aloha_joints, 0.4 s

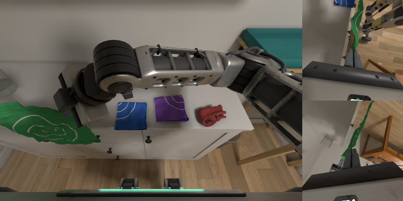R joints 72 3 -80 116 58 -61 164, 270 206 1023, 4 74 -67, -78 -40 -49, 2. L joints 29 120 -46 109 138 -73 -104, 274 436 1027, 3 -42 -91, -100 2 -4, 2. Torso joints 423. Base. Head 0 54. Camera 113 0 1286, 58 0 -81, 0 -100 0
[0.511, 2.097, -0.797, 1.899, 2.409, -1.266, -1.813, 0.02, 1.262, 0.051, -1.393, 2.019, 1.020, -1.070, 2.861, 0.02, 0.423, 0.000, 0.000, 0.000, 0.000, 0.948]

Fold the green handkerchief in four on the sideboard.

[0.442, 1.993, -0.786, 1.860, 2.340, -1.223, -1.787, 0.00, 1.117, 0.073, -1.383, 1.963, 0.977, -1.058, 2.779, 0.00, 0.423, 0.000, 0.000, 0.000, 0.001, 0.948]
